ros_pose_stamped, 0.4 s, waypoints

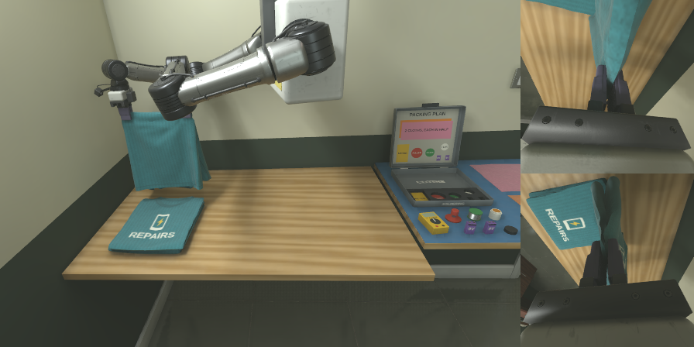R 641 -207 1183, 0 0 -100, -21 -98 0, 7. L 410 -157 1183, 0 0 -100, -21 -98 -1, 6. Base. Camera 268 1004 1497, -10 -88 -46, -99 14 -6
right_pose: {position: {x: 0.6409, y: -0.2069, z: 1.1834}, orientation: {x: -0.995, y: 0.104, z: -0.001, w: 0.001}}
right_gripper: {position: 0.0070}
left_pose: {position: {x: 0.4100, y: -0.1573, z: 1.1834}, orientation: {x: -0.994, y: 0.105, z: -0.001, w: 0.003}}
left_gripper: {position: 0.0064}
base: {forward: 0.0000, left: 0.0000, turn_left: 0.000}

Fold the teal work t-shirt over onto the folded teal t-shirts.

right_pose: {position: {x: 0.6412, y: -0.2066, z: 1.1845}, orientation: {x: -0.995, y: 0.104, z: 0.001, w: 0.002}}
right_gripper: {position: 0.0040}
left_pose: {position: {x: 0.4099, y: -0.1574, z: 1.1839}, orientation: {x: -0.995, y: 0.104, z: -0.002, w: 0.002}}
left_gripper: {position: 0.0044}
